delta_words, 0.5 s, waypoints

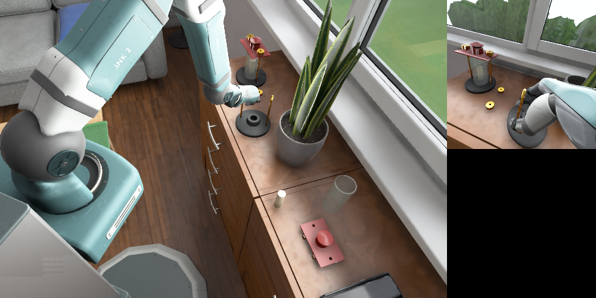R 81 711 725, -13 87 47, 97 1 25, 26, tips 15 27 124, 21 67 125, 4 68 125. Base. Camera 810, 3 80 59, 100 -3 0

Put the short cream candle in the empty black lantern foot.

R right 2 up 91 near 7 tipnear 1 open 1t500501500i500500500m500501499 B500500500
